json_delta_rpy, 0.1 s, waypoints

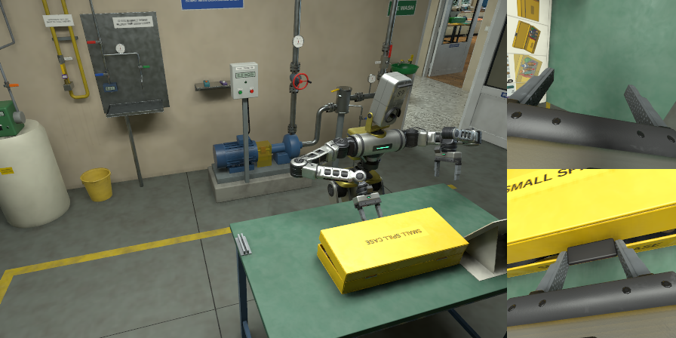R 484 -268 113, 73 1 -68, 1 -100 0, 70. L 381 185 212, 35 -11 -93, -94 -1 -35, 107. Base. Camera 1458 -1076 1037, -84 22 -49, 26 96 -2

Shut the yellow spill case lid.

{"right": {"position": {"x": -1.4, "y": 1.4, "z": -6.6}, "rotation": {"roll": 0.0, "pitch": -0.5, "yaw": 0.1}, "grip": 0.59}, "left": {"position": {"x": 0.2, "y": -0.7, "z": 0.3}}}
